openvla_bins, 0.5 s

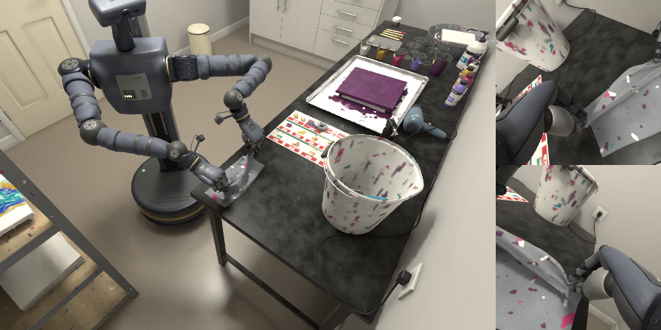R -88 85 1039, 38 69 62, 79 11 -60, 0, tips 14 38 125, 24 49 125, 6 51 126, -10 43 56, -22 41 51. L 13 -59 1123, -1 66 75, -77 -49 42, 0, tips 15 -39 124, 21 -48 125, 4 -48 126, -13 -47 122, -28 -49 109. Camera 898, 0 -66 -75

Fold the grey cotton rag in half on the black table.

129 127 126 127 127 128 0 128 128 128 128 128 128 128 128 128 128 128 128 128 128 128 129 127 126 128 128 128 0 128 128 128 128 128 128 128 128 128 128 128 128 128 128 128
